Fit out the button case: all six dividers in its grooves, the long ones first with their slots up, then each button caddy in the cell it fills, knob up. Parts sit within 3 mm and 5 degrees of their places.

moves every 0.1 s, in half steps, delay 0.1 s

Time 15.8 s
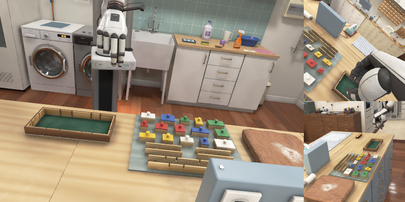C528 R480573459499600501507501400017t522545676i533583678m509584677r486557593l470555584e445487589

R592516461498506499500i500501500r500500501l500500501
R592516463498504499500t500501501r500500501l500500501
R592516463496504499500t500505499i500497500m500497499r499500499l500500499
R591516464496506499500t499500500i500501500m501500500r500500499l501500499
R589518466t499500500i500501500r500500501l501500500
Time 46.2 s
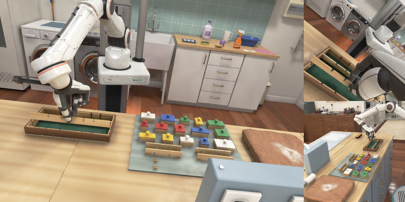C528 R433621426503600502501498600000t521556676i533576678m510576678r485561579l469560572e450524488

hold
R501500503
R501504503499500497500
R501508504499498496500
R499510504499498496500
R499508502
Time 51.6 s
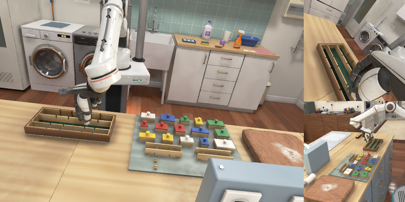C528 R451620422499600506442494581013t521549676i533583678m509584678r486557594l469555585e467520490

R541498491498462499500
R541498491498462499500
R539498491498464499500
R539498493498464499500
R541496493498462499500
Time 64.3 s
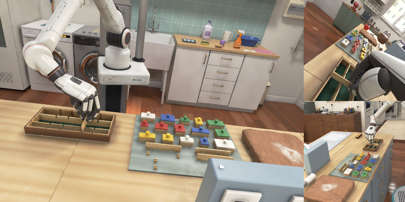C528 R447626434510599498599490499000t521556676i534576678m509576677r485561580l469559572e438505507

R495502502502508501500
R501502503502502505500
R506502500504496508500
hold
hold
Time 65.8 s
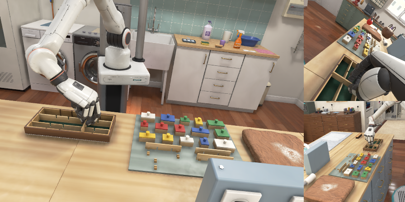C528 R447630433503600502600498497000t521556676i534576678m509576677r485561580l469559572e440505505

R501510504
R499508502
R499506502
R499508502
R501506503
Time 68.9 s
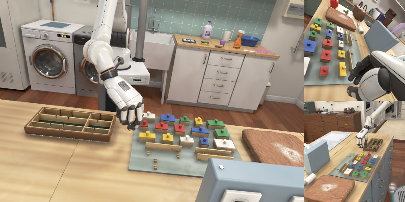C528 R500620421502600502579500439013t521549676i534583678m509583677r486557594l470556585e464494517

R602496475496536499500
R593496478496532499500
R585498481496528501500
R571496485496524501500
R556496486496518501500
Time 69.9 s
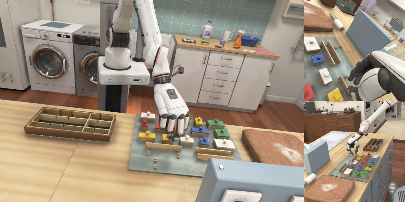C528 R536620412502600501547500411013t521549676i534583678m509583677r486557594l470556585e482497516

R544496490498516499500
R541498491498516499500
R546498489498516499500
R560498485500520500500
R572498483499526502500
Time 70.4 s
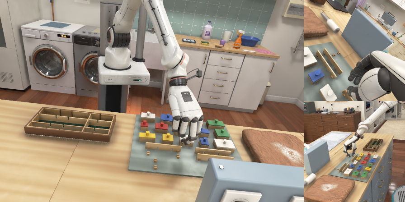C528 R551620408502600500530500405013t521549676i534583678m509583677r486557594l470556585e490502514

R584498479497530501500
R593498478497532501500
R593502478497530501500
R583508481497526501500
R558520487498518499500
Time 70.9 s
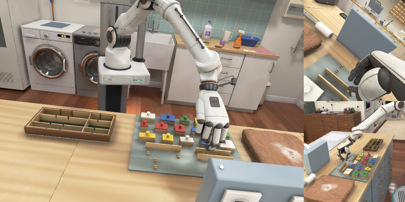C528 R574621403501600500505500400013t521549676i534583678m509583677r486557594l470556585e507517509

R527532495498510499500
R504530499
R499514502
hold
hold
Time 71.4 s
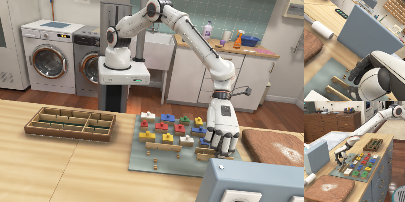C528 R580627401501600499498499400013t521549676i534583678m509583677r486557594l470556585e511523507

hold
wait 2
R496496501
hold
R496498501
hold
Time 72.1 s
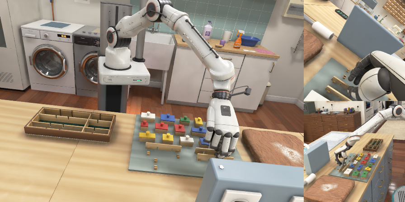C528 R579627401501600499498499400013t521549676i534583678m509583677r486557594l470556585e511523507

hold
R499504504
R499510504
R499516504
R497518501
R497516501
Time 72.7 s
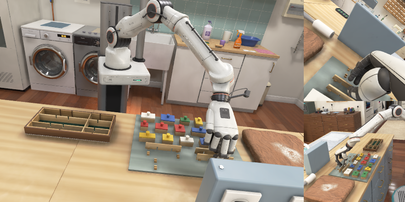C528 R579631402501600499498499400013t521549676i534583678m509583677r486557594l470556585e511524506

R497512501
R497506501
hold
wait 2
Rt500505500i500494500m500496501
hold
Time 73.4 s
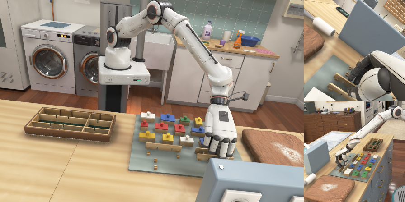C528 R579633401501600499498499400011t521550677i534582678m509583678r486557594l470556585e512525506

Ri500494500m500495500
Rt500504500i500494500m500494500
Rt500504500i500497500m500494500
Rt500503499i499497499m500499499r500500499
Rt501512496i498494497m499496497r500500496l500500497
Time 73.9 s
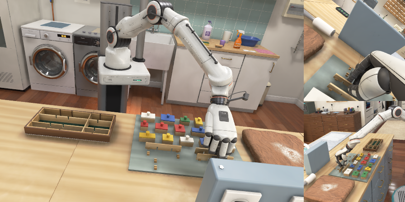C528 R579633401501600499498499400001t521554677i534576679m509576679r486557594l470556585e512525506

Rt502520492i497490496m499493495l501500496
R499486502t502521492i497489495m499491495r500500496l501501496
R499468502t503521492i497487495m499490495r500500496l501501496
R490446503500502500500r500500496
R476428506r500501496l500501497
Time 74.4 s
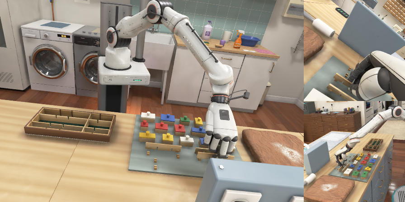C528 R579629402501600499498499400000t521556676i534576678m509576677r486557588l470557579e511522507

R449434512500506500500r500501496l500501497
R417460519500516500500
R396482525500526500500r500501496l500501497
R391492527499532502500
R391498527501534504500r499501497l500501497
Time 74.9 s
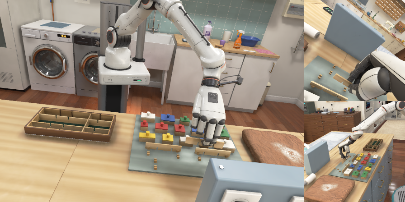C528 R560617406501600497483498401000t521556676i534575678m508576677r486558582l469558575e500507514

R389502526501534504500
R389500524501534504500r499502498
R387500526501536504500
R389500526501534504500
R391500525500534506500
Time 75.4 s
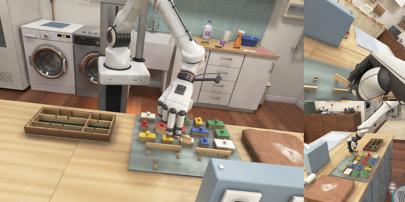C528 R531617412499600497453497412000t521556676i534575678m508576677r485560580l469559572e491499519

R389500524500536506500
R389500526501536504500
R389500526501534504500
R389498526501536504500
R389500524501536504500
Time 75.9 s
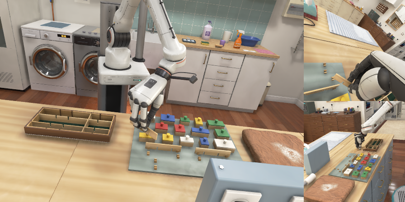C528 R501617418496600497427494432000t521556676i534575678m508576677r485560580l469559572e483495521

R389500524502534507500
R389500524502534507500
R389500524501536504500
R391500525501534504500
R389500526502536505500
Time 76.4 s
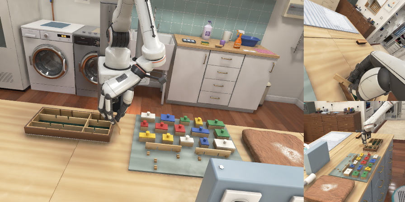C528 R471617424492600499409493458000t521556676i534575678m508576677r485560580l469559572e475493521

R389498524502536505500
R391500525501534504500
R391500525501534504500
R396500525502532505500
R405502522502528505500
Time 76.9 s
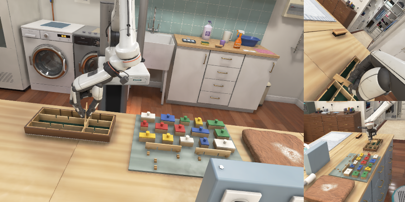C528 R442617431491600503401491489000t521556676i534575678m508576677r485560580l469559572e467493518

R419508518501520504500
R440516515501512504500
R464522511
R483520507
hold
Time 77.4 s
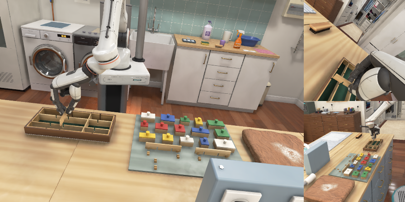C528 R425622434489599505401489502000t521556676i534575678m508576677r485560580l469559572e463495515

hold
R499498502
hold
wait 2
R502498501
hold
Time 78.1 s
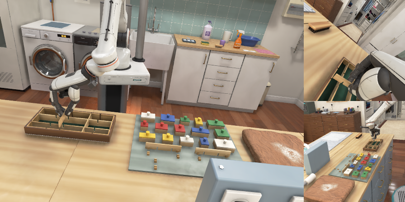C528 R425622434489599505401489502000t521556676i534575678m508576677r485560580l469559572e463495515

hold
hold
R499500502500502500500
R497506501499504497500
R496510501499504496500
R495508502499504497500
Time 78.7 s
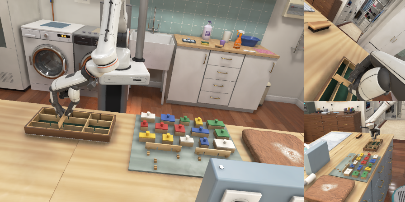C528 R425623434490599505401490504000t521556676i534575678m508576677r485560580l469559572e462496514

R497504501501502498500t502521492m500491496r500501499
R502502501503498499500
R508502503502492501500
R508502503500492500500
R502502501
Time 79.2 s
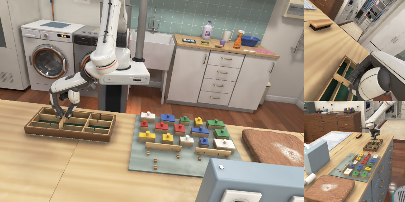C528 R426625434491599506400491501000t521556676i534576678m509576678r486561579l469559572e462496513

R496502499500502500500
R494502500498504499500
R497502503496504501500
R500504506494500500500
R505504504494500500500
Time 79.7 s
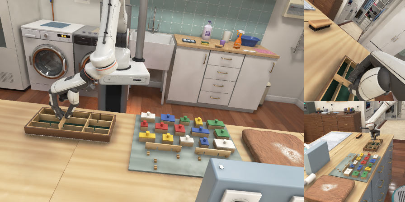C528 R425626433491600503400491503000t521556676i534575678m510576678r486561579l469559572e462496513

R506502502494508500500
R503502503496508499500
R497502503498500495500
R495502502496496492500
R497500503
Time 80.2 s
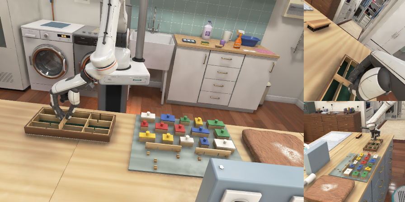C528 R425627434494600499400494505000t521556676i534575678m510577678r486561579l469559572e462496514

hold
hold
R499500502
R499504502
R499508502
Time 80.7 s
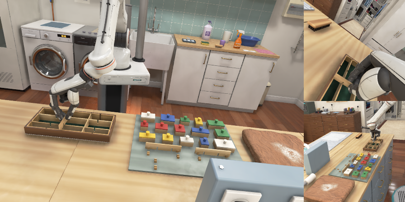C528 R425628434495600499400495505000t521556676i534575678m510576678r486561579l469559572e461496514

R499508502
R499508504
R499508504
R499510502
R501508503
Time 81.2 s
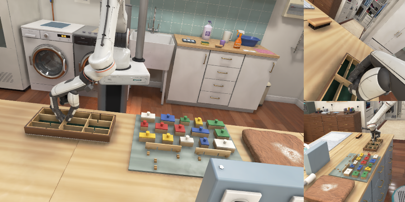C528 R425630434495600499400495505000t521556676i534575678m509576678r486561579l469559572e461497513

R499508502
R499508502
R499508502
R499508502
R499506502
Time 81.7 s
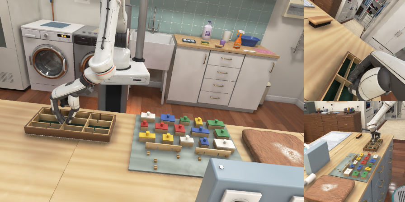C528 R425633434494600499400495505000t521556676i534575678m509576678r486561579l469559572e461498511

hold
R499498502
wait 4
Rt503520493
Rt502510497i498494498m499495498
Rt499500500i500499500m500499500
Rt500499500i500501500m500501500
Rt500499500i500502500m500502500
Rt500499499i500502499m500503499
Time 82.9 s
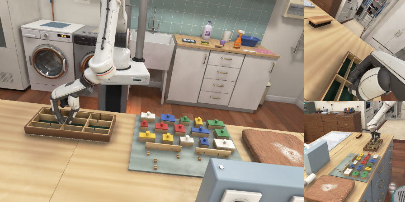C528 R425633434494600499400495505002t521554677i534577679m509578678r486561579l469559572e461498511

Rt500498500i500503500m500503500
Rt500494500i500506500m500505500r500498505l501498504
Rt500495500
Rt501498500r500496506l501498508
Rr500499507l501498506
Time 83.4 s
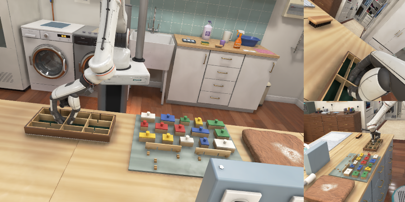C528 R425633434494600499400495505013t521549676i534583678m509583678r486559584l469557576e461498511

R499486502l500500505
R499464502r500500506l500500502
R513448500500496500500r500500503l500500503
R536442496500490500500r500500503
R563452490500482500500
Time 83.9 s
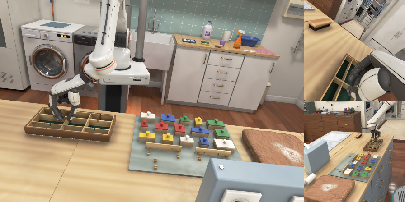C528 R429623433494600499400494501013t522550676i534584678m509584678r486557592l469556584e463494517

R588474487500474500500
R600494487501470498500
R603500486501468498500
R603500484501468498500
R603500484501468496500
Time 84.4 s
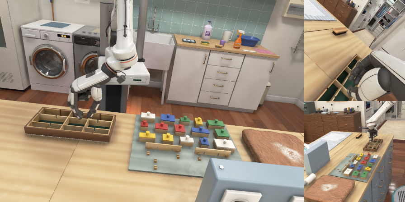C528 R455620429494600498404494474013t522550676i534584678m509584678r486557593l469556584e471492521

R603500484501468496500
R602500483499468496500
R603500486499468496500
R601498485499468496500
R602498483499466496500
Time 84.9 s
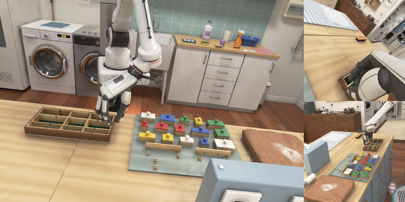C528 R484620425496600497416496447013t522550676i534584678m509584678r486557593l469556584e479493522

R603498484501466496500
R603500484501468498500
R602500483499468497500
R602500483499468496500
R602498483501468496500
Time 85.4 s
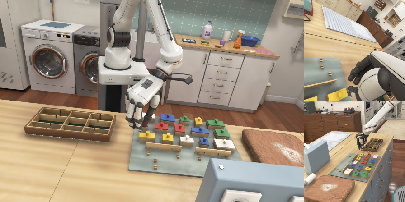C528 R513620420498600497436497423013t522550676i534584678m509584678r486557593l469556584e487496521

R602498483501468496500
R603498484499468496500
R603498484499468496500
R602498481499466496500
R600500480501466496500
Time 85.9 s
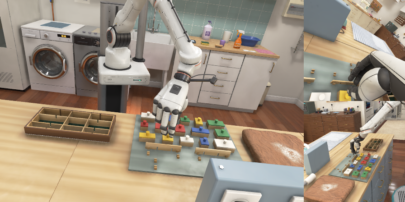C528 R542620416499600498462498408013t522550676i534584678m509584678r486557593l469556584e496502518

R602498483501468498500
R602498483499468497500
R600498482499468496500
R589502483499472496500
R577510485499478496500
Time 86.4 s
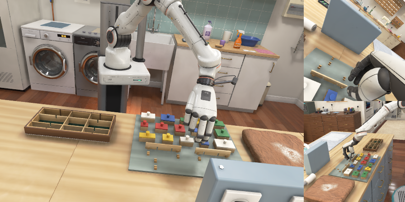C528 R567620412500600500488500401013t522550676i534584678m509584678r486557593l469556584e505511514

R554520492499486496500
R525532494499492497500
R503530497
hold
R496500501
